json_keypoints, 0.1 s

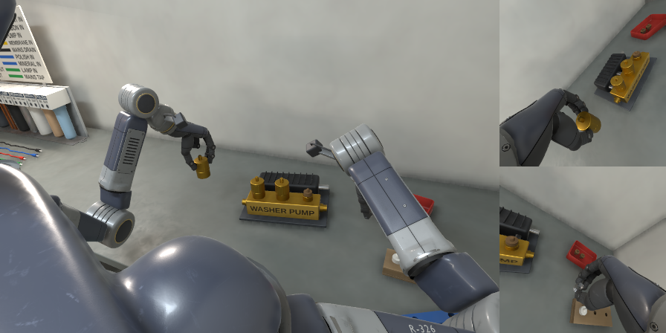R 583 -211 124, 1 0 -100, 98 -18 1, 8, tips 14 35 124, 24 60 126, 6 56 124, -10 42 56, -22 42 51. L 532 222 177, 0 0 -100, -99 17 0, 30, tips 15 -24 124, 24 -70 125, 7 -69 125, -10 -43 56, -22 -42 51. Base. Camera -1 -334 594, 69 51 -51, 54 -84 -11
{"right": {"points": [581.9, -211.1, 244.2, 569.2, -208.1, 124.1, 596.4, -213.1, 124.3], "thumb": [14.0, 35.3, 124.3], "index": [23.8, 60.2, 126.0], "middle": [6.0, 55.8, 124.5], "ring": [-9.8, 41.8, 56.4], "little": [-21.8, 42.1, 51.2]}, "left": {"points": [532.4, 222.3, 296.8, 507.2, 226.3, 176.8, 556.9, 217.6, 176.7], "thumb": [15.2, -23.8, 124.1], "index": [24.2, -69.7, 125.3], "middle": [6.6, -68.8, 125.4], "ring": [-9.9, -43.1, 55.8], "little": [-22.0, -42.2, 51.1]}, "base": [0.0, 0.0, 0.000]}

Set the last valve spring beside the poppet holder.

{"right": {"points": [567.2, -258.0, 227.5, 556.9, -255.9, 107.5, 576.3, -260.7, 107.5], "thumb": [17.0, 46.3, 121.3], "index": [22.7, 50.2, 123.0], "middle": [6.0, 54.3, 124.2], "ring": [-10.1, 43.5, 55.6], "little": [-21.4, 42.1, 51.2]}, "left": {"points": [532.3, 221.9, 297.7, 514.3, 224.7, 177.7, 549.8, 218.5, 177.6], "thumb": [16.2, -37.6, 121.2], "index": [23.0, -61.7, 123.2], "middle": [6.4, -62.9, 123.8], "ring": [-9.9, -43.3, 55.5], "little": [-21.4, -41.8, 51.1]}, "base": [0.1, 0.0, 0.000]}
